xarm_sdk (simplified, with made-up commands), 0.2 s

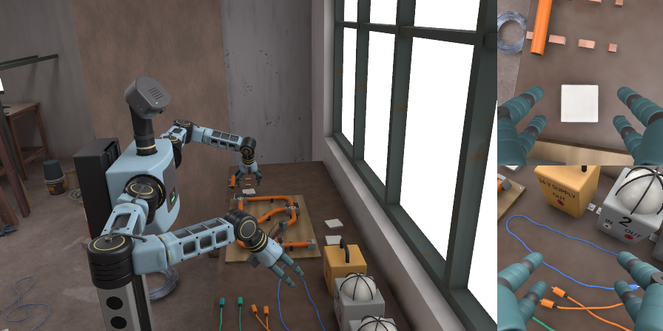R 460 -302 170, 49 29 -82, 50 -87 0, 80, tips 19 -48 131, 19 48 131, -19 48 131, -19 -48 131. L 363 577 68, -5 37 -93, 99 13 0, 79, tips 19 48 131, 19 -47 131, -19 -48 131, -19 48 131. Base. Camera 391 -1237 832, -1 94 -35, 100 -1 -6
right.set_servo_cartesian([460.0, -301.6, 170.1, -180.0, -34.7, 30.0])
right.set_gripper_position(605)
right.move_thumb(18.5, -47.9, 131.1)
right.move_index(18.6, 47.8, 131.3)
right.move_middle(-18.6, 48.3, 131.2)
right.move_ring(-18.6, -48.2, 130.8)
left.set_servo_cartesian([362.7, 577.4, 68.1, -179.9, -22.0, 97.7])
left.set_gripper_position(602)
left.move_thumb(18.6, 47.9, 131.3)
left.move_index(18.6, -47.3, 131.3)
left.move_middle(-18.6, -47.7, 130.8)
left.move_ring(-18.6, 47.5, 131.3)
base.move(0.0, 0.0, 0.0)

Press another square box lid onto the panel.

right.set_servo_cartesian([460.0, -301.2, 170.1, -180.1, -34.7, 30.0])
right.set_gripper_position(607)
right.move_thumb(18.5, -47.7, 131.1)
right.move_index(18.6, 48.3, 131.3)
right.move_middle(-18.6, 48.8, 131.2)
right.move_ring(-18.6, -47.8, 130.8)
left.set_servo_cartesian([362.6, 577.5, 68.0, -180.0, -21.9, 97.7])
left.set_gripper_position(604)
left.move_thumb(18.6, 47.7, 131.2)
left.move_middle(-18.6, -47.6, 131.1)
left.move_ring(-18.6, 47.7, 131.0)
base.move(0.0, -0.1, 0.0)
